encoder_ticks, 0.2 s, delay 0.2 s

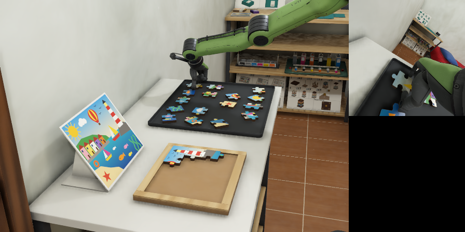R joints 34 46 29 -81 100, 362 -691 7, 0 0 -100, -68 -73 0, 27, tips 16 18 107, 16 76 108, 6 43 69, -10 40 61. Torso joints 746. Base. Camera 1019 882 623, -30 -86 -40, -94 34 -3
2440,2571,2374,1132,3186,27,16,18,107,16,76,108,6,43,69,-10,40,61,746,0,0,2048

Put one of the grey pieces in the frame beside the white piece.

2439,2573,2378,1128,3185,12,16,27,105,17,68,105,6,43,65,-10,41,58,746,0,0,2048
